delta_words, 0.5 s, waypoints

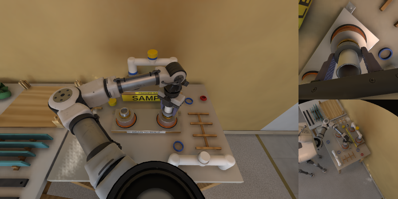R 95 510 380, 0 100 0, 78 0 -62, 57. Base. Camera 1419, 0 75 66, 100 0 0

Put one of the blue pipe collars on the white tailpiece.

R up 1 near 2 cw 1 open 15 B500500500
